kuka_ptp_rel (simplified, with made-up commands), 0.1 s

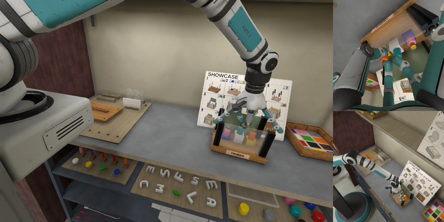R joints 56 53 71 5 47 -54, 464 -575 167, 13 -9 -99, 99 -8 14, 16, tips 0 -16 146, 113 -36 129, 9 13 147, -10 13 147, -113 -37 129. Torso joints 824. Base. Camera -143 -376 486, 87 19 -46, 24 -97 6

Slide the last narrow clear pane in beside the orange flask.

PTP_REL {A1 -2.20, A2 -1.89, A3 2.14, A4 -1.00, A5 -0.20, A6 2.30}
GRIP(16.0)
